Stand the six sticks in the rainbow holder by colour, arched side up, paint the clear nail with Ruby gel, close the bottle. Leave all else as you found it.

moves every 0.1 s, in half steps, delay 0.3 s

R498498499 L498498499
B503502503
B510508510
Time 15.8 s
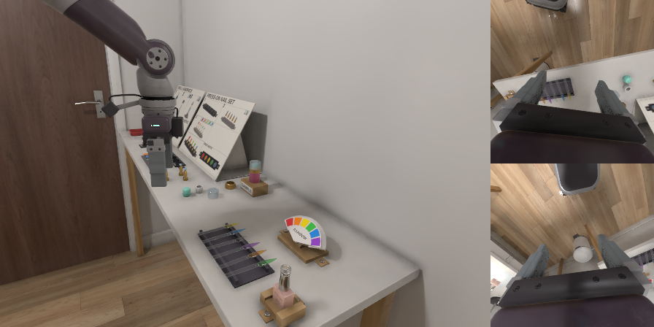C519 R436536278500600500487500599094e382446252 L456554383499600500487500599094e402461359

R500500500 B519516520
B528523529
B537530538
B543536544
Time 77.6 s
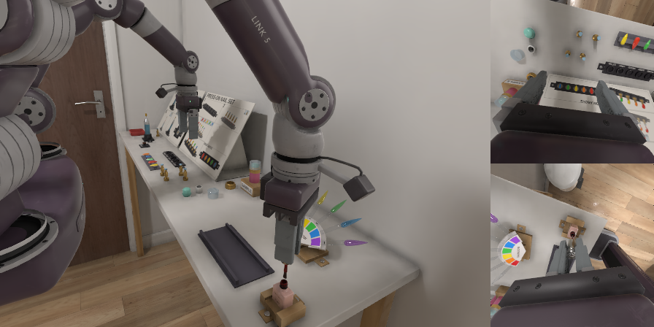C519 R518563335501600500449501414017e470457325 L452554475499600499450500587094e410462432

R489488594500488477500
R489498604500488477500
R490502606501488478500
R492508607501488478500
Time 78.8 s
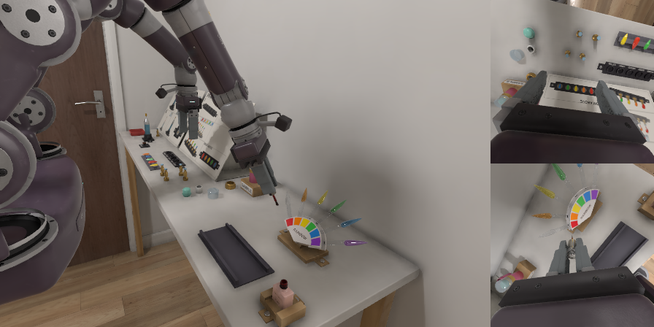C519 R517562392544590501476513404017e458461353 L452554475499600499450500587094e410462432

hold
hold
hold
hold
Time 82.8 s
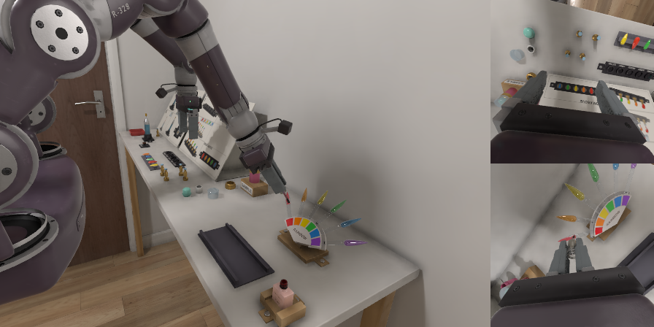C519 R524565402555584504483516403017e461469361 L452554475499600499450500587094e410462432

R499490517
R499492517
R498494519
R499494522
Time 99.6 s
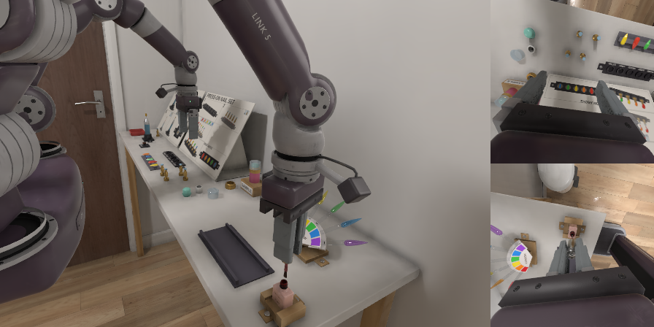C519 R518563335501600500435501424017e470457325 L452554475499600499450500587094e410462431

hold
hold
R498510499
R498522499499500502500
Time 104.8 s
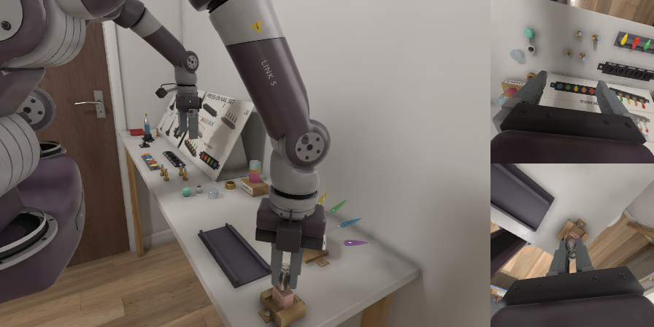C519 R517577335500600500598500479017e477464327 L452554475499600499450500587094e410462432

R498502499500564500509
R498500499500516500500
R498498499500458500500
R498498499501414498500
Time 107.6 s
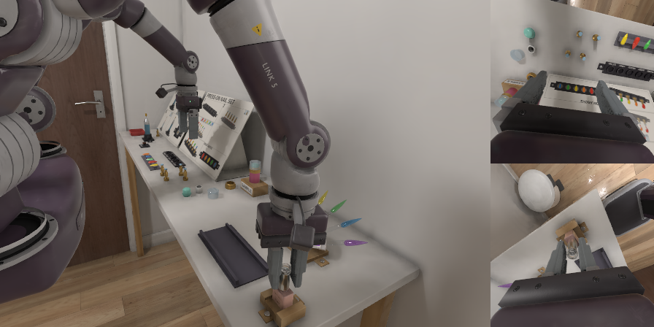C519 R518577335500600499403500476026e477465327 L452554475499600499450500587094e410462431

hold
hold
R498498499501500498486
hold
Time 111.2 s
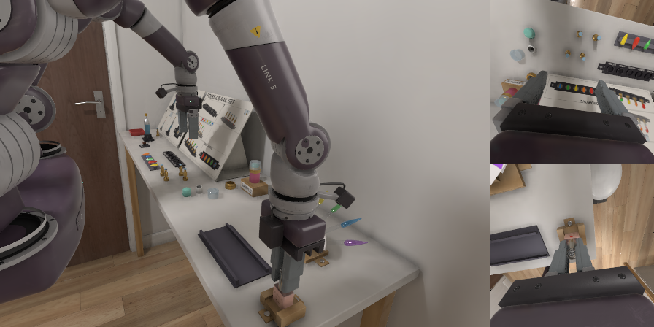C519 R518577335500600500548500413017e477465327 L452554475499600499450500587094e410462431

hold
R498498499500502500500
hold
R498484499500492500540
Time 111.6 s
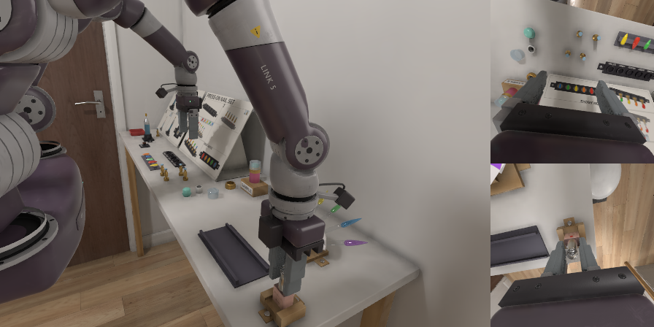C519 R518578335500600500547500412028e476465327 L452554475499600499450500587094e410462431

R498460499500478500540
R494434498500468500535
R491414496502466501500
R484402491502466501500
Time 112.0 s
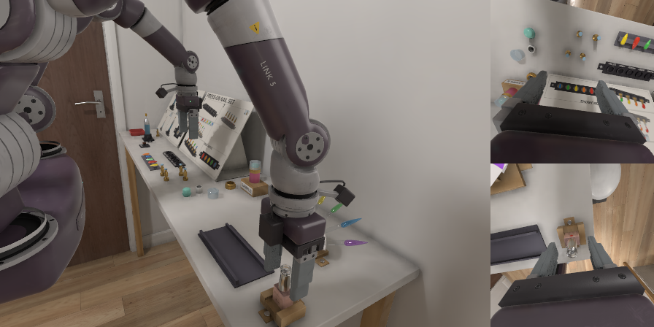C519 R518575335500600500550500414068e476464327 L452554475499600499450500587094e410462431

R474402485500464500500
R467414480499464502500
R466434479499466502500
R472458484499474502500
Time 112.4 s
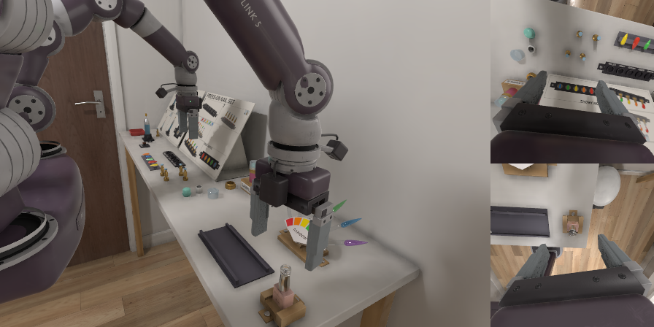C519 R515557334501600501571500429093e466455324 L452554475499600499450500587094e410462431

R486480492500486503500
hold
hold
hold
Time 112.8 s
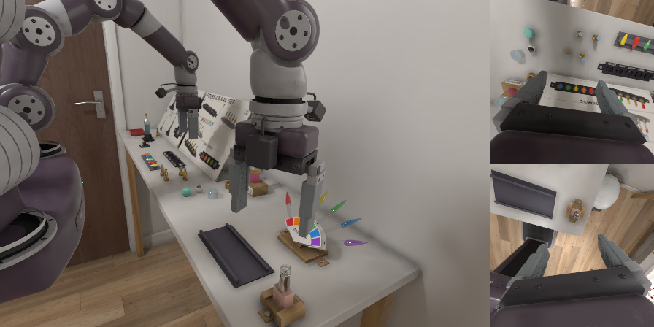C519 R509546331501600500584499445093e453448321 L452554475499600499450500587094e410462432

R497498498
hold
hold
hold
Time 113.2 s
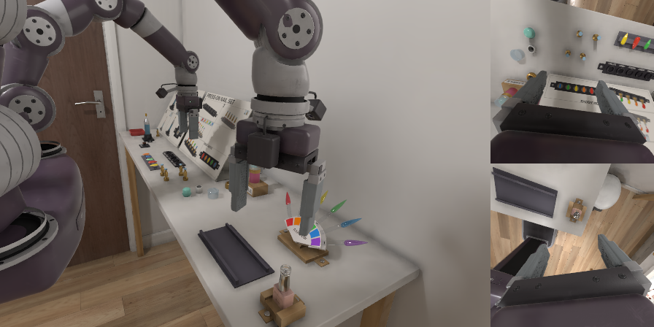C519 R509545330500600500585501447093e453448321 L452554475499600499450500587094e410462432

hold
hold
hold
hold
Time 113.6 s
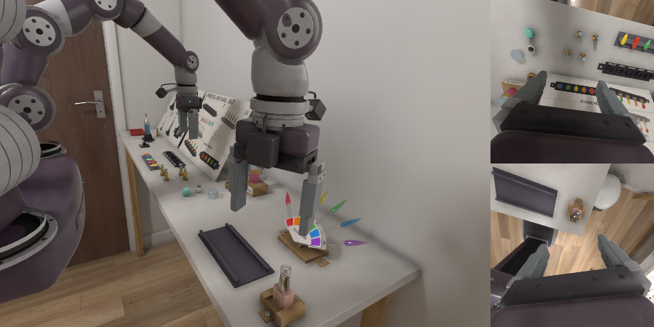C519 R509545330500600500585501447093e453448321 L452554475499600499450500587094e410462432

hold
hold
hold
hold
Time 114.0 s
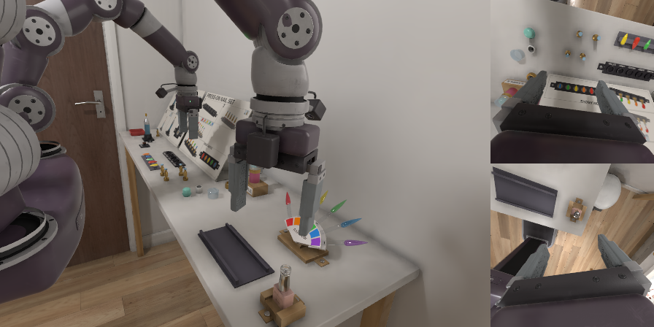C519 R509545330500600500585501447093e453448321 L452554475499600499450500587094e410462432

hold
hold
hold
hold
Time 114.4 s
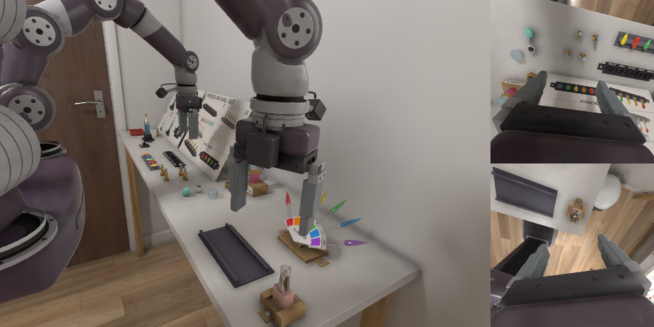C519 R509545330500600500585501447093e453448321 L452554475499600499450500587094e410462432

done
